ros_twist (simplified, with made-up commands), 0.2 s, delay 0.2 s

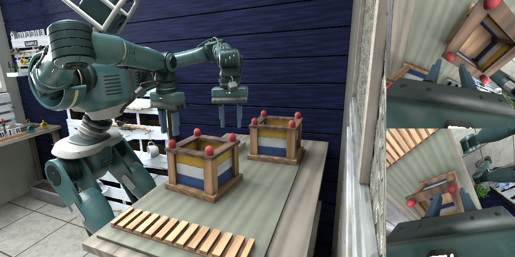R 343 -62 213, 0 0 -100, -97 25 0, 43. L 496 71 211, 1 1 -100, -97 -25 -1, 43. Base. Camera 820 -773 451, -47 84 -27, 88 47 -6

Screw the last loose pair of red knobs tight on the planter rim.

right_twist: {linear: {x: 0.018, y: -0.248, z: 0.038}, angular: {x: 0.00, y: 0.00, z: 0.00}}
right_gripper: {position: 0.043}
left_twist: {linear: {x: -0.175, y: 0.179, z: 0.030}, angular: {x: -0.03, y: 0.02, z: 0.00}}
left_gripper: {position: 0.043}
cmd_vel: {linear: {x: 0.000, y: 0.000}, angular: {z: 0.00}}
